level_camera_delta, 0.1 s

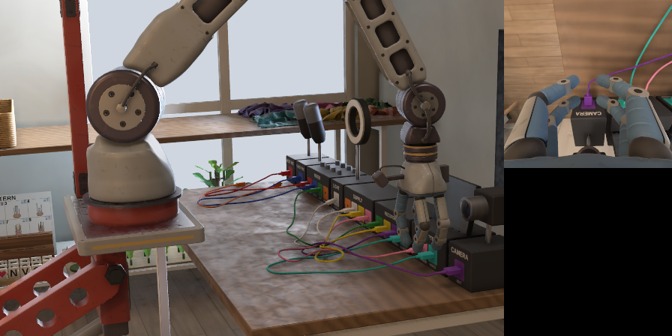R 293 429 1407, 2 100 1, -28 0 96, 25, tips 18 -20 147, 18 21 147, -18 21 147, -18 -21 147. Base. Camera 527, -1 20 98, 100 3 0

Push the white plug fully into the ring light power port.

R500500500500500500501t500499500i500501500m500500500r500499500 B500503500
